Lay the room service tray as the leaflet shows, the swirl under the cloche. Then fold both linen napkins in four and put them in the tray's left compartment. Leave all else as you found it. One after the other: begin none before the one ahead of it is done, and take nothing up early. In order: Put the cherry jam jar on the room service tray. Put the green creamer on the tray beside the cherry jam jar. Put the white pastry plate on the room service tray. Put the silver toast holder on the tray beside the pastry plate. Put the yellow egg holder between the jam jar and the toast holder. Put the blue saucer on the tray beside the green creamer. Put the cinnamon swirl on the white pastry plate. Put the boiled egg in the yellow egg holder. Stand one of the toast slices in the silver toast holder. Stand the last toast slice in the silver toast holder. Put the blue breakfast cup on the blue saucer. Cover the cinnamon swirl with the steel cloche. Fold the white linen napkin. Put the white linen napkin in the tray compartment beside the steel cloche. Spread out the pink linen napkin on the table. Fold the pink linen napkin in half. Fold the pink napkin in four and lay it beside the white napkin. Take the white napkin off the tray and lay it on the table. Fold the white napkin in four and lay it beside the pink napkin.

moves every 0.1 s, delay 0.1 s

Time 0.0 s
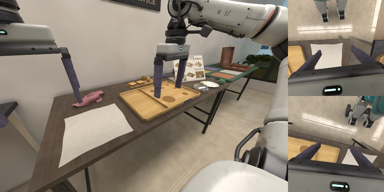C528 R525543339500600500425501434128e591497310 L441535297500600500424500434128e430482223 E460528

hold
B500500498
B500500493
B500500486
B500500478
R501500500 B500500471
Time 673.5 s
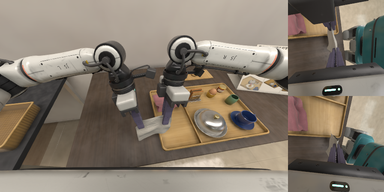C551 R524592287497594466515467407004e599534294 L500591283525592471514467407004e409541295 E500552

R525500478496501498500 L522501477496501499500
R525501478496500499500 L522501477496501499500
R525501479497500499500 L522501477496501500500
R525501479497500499500 L522501478496501500500
R525500478496500498500 L522501478496500500500
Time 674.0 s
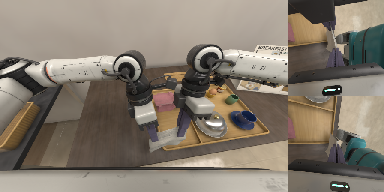C551 R536592276497592461513461409004e611535286 L513591271526590465513461409004e421543299 E500552

R525500479496500498500 L522501478496500500500
R525502480496500499500 L522502479497501500500
R527504484496500499500 L524504482497501500500
R528506488497500499500 L525506487497501500500
R528508493497500499500 L525509492497500500500
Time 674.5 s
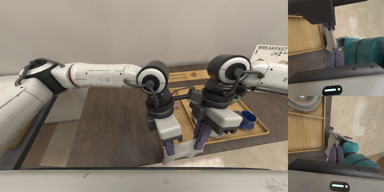C551 R551594266498589455512455411004e622536274 L528593262526588459512455411004e435545301 E500552

R527510497 L524511496497500500500
R521513500498500498500 L518513498
R514515502 L511516500
R508516503 L505517502499500499500
R504516503 L501516502
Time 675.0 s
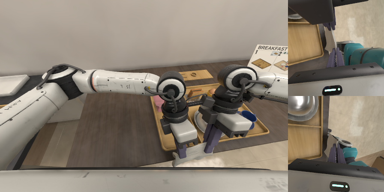C551 R559602266499588452512453413004e627539267 L535601262527586457512453413004e443550301 E500552

R502514504 L499514501
R501511503 L498512501
R501507502 L498508500
hold
L499501499500501501500
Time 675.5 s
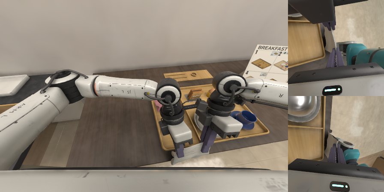C551 R559606267499588452512453413004e627541267 L535605263528586457512453413004e442552300 E500552

L499500499
R502500500500500500500
hold
hold
hold
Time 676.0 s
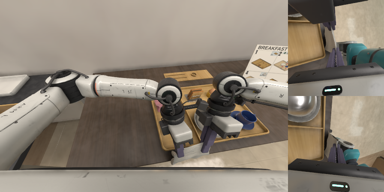C551 R559606267499588452512453413004e627541267 L535605263527586457512453413004e442552300 E500552

hold
R500503503 L499504500
R499506505 L498507503
R499507508 L498507507
R498506511 L498506510
R498505514 L497505513
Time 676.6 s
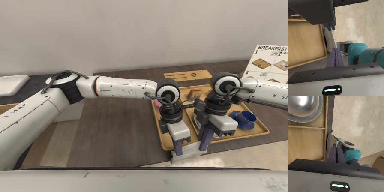C551 R558608270499588452512453413004e625542269 L534608266527586457512453413004e441553300 E500552

R498505517 L497505515
R498505517499500500500 L497506516499500500500
R498506516 L497507515498500500500
R498507516499500499500 L497507515498500500500
R498507516499500499500e491499512 L497507515498500500500
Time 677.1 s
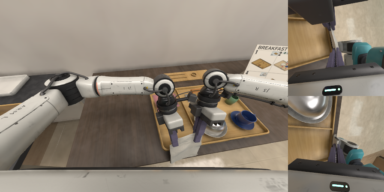C551 R556611279499587451512451414004e621544275 L533611275527585455512451414004e440555299 E500552

R498507515498500499500e491501511 L497507515
R498506515e491503510 L498507515498500500500
R498506516499500500500 L498507515
R498507516499500500500 L498507515498500500500
R498507515498500500500 L497506515
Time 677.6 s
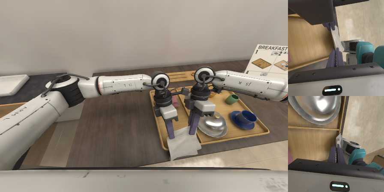C551 R555615287499585448511448415004e616545280 L532614283527584452512448415004e440556299 E500552

R498507515 L497507515498500500500
R498508515499500499500 L497508515
R498508515499500499500 L498509514498500500500
R499508515499500500500 L498509514
R499509514499500500500 L498509514499500500500
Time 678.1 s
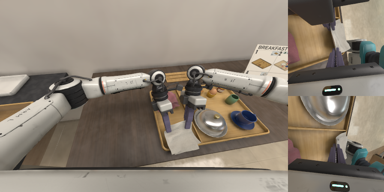C551 R554619295500583445511445417004e610547285 L530618291528582450511445417004e442558298 E500552

R498509514499500499500 L498509514499500500500
R498509515499500499500 L497509514498500500500
R498509514499500500500 L497509514
R498508514498500500500 L498508514499500500500
R498507513 L498507513499500500500
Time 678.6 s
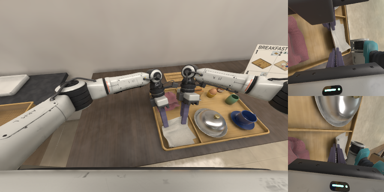C551 R553624303500581442511442419004e602550290 L529623299528580447511443419004e445560298 E500552

R498506512 L498506512499500500500
R499504510500500500500 L498505511499500500500
R499503509 L499504509
R499503508 L499503507
R499503506499500500500 L499503506
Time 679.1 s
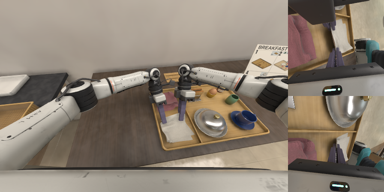C551 R552626309500581441511441420004e597551293 L528626304528579446511441420004e449560297 E500552

hold
R500500501 L500500501499500500500
hold
hold
R500498503501500499523 L499498503501500500524
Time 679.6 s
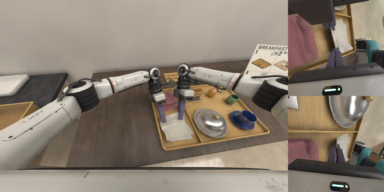C551 R552627309500580440511441420004e596552293 L528626305528579445511441420004e450560297 E500552

R499495507 L499495506
R498494511502500500500 L498495511502500500500
R498495515504499501500 L497496515504500501500
R497495518506500501500 L497494519506500501500
R497493519507500501500 L497493519507500501500
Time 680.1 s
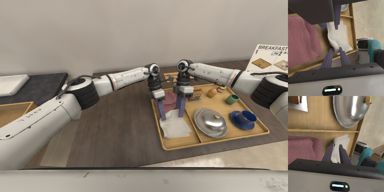C551 R551624316500584445511446417027e594549295 L527623312528582450511446417028e451557298 E500552

R498491516508500501500 L498491515507500501500
R498489511508500501500 L499489510507500501500
R499488506508500501500 L499487508508500501500
R499487505507500501500 L499487506508500501500
R500486504507500501500 L499486504507500501500
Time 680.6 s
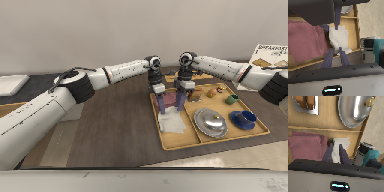C551 R550618322498591458512459410027e598545294 L526617318526589463512459410028e447551300 E500552

R500484503507500501500 L498485502506500501500
R500482500506500501500 L497482499506500501500
R500480498505500501500 L497480498506500500500
R500479498505500501500 L497479498505500500500
R500480498505500501500 L497480497504500501500
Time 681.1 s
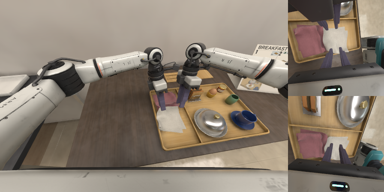C551 R550608322497595469513470405027e605539290 L525607318525593474513470406028e441544302 E500552

R500482498504500500500 L497482497504500501500
R500484498503500500500 L497484498504500500500
R500486498503500501500 L498486498504500500500
R500488498503500501500 L498488499503500501500
R500491499502500500500 L499490499502501501500
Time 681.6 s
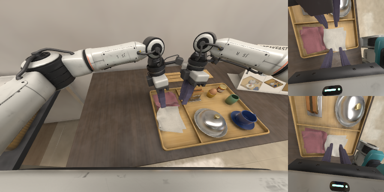C551 R550599321496597477513477403027e609535288 L523599317524595481514477404028e437538302 E500552

R500493499502500500500 L499492499501501500500
R500496500 L499496499501500500500
hold
R500500500
hold
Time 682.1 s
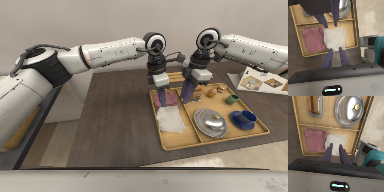C551 R550597321495598478513479403027e610534287 L523596316523596483513479403028e437537302 E500552

R501499500500500500540 L500501500500500500533
R504497499501499500540 L501503499501501501500
R508494499502498500540 L501506497502501502500
R513492499503497501540 L502509496503501502500
R516490499505496501532 L502512496504502502500
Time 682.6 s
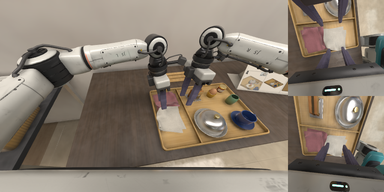C551 R553595320495598481516482403067e613534284 L523599315521597485512482402061e438537302 E500552

R518488499506495501500 L503514495505503503500
R519487499506494501500 L503516495506502504500
R521486499506494501500 L503517495506502504500
R523486499506494501500 L503518495506503504500
R524487499507493502500 L503518496507503505500
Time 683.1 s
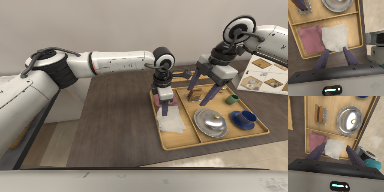C551 R564588320495600493527494404090e622531275 L525608313513599494508493401061e442538302 E500552

R524487499507493502500 L503519496507503505500
R524488499 L503519496504503504500
R523489499e509495485 L503519495501502503500
R523490499e507493487 L503518497500501503500
R522491498e506497489 L504517496500501503500
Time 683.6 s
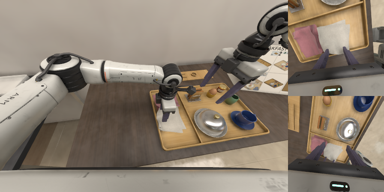C551 R577581320493600499533501406090e629529264 L527619310505600500504500400061e449541302 E500552

R521492498e505498490 L503516497500501502500
R519493499e504500492 L503515497500501502500
R516494500e504500492 L502513498500501502500
R515496500 L502511498500501502500
R512496500 L501509499
